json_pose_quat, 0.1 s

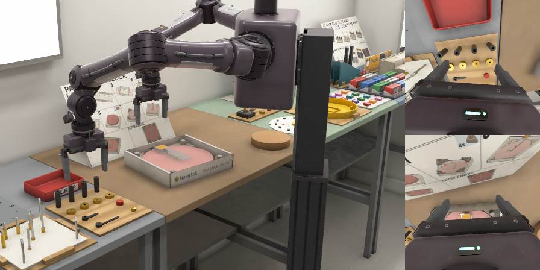R 477 -203 122, 0 0 -100, -62 -78 0, 110. L 543 283 102, 0 0 -100, -68 -73 0, 110. Base. Camera -104 1829 802, 18 -93 -33, -98 -19 1
{"right": {"position": [0.477, -0.203, 0.122], "rotation": [0.001, -0.944, 0.329, -0.001], "gripper": 0.110}, "left": {"position": [0.543, 0.283, 0.102], "rotation": [0.002, 0.931, -0.364, -0.001], "gripper": 0.110}, "base": [0.000, 0.000, 0.000]}

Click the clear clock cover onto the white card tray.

{"done": true}
